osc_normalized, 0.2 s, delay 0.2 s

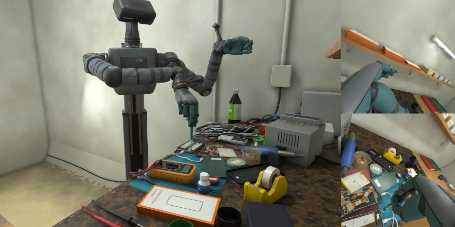R 390 197 122, 12 1 -99, 99 9 12, 1, tips 14 38 124, 24 55 126, 6 54 125, -11 43 56, -22 42 51. L 321 388 411, 79 -56 -24, -61 -76 -23, 96, tips 15 12 123, 21 -106 124, 4 -106 125, -13 -107 122, -28 -104 102. Camera 1174 -46 342, -96 20 -22, 20 98 -1

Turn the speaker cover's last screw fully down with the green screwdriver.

[0.001, -0.001, 0.039, 0.001, -0.002, 0.157, 1.00, 0.006, 0.000, -0.001, 0.000, 0.000, 0.000, 0.000, -0.010, -0.006, 0.001, 0.006, -0.004, 0.000, 0.000, 0.000, -0.001, 0.004, -0.001, 0.000, 0.000, 0.000, -1.00, 0.000, 0.000, 0.000, 0.000, 0.000, 0.000, 0.000, 0.000, 0.000, 0.000, 0.000, 0.000, 0.000, 0.000, 0.000]
